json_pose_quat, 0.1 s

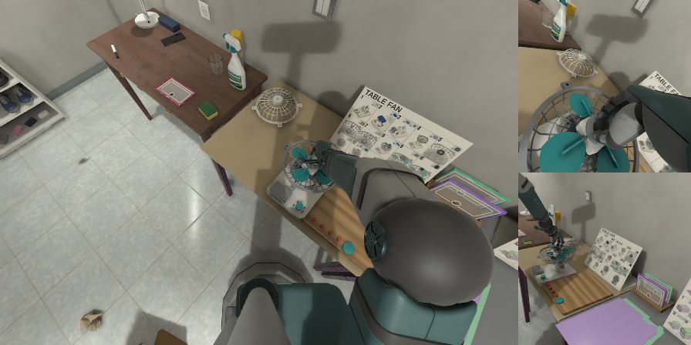R 142 608 190, -11 4 -99, 32 95 1, 22, tips 11 28 124, 22 63 125, 3 67 125. Base. Head 90 65. Camera -61 234 884, 0 42 -91, 100 0 0
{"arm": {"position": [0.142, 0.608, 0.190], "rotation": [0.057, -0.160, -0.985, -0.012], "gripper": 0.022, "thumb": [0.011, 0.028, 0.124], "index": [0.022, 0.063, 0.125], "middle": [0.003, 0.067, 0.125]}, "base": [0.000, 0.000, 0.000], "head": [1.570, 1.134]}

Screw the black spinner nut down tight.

{"arm": {"position": [0.146, 0.606, 0.190], "rotation": [0.074, -0.186, -0.980, -0.017], "gripper": 0.000, "thumb": [0.029, 0.058, 0.112], "index": [0.021, 0.043, 0.117], "middle": [0.005, 0.055, 0.121]}}
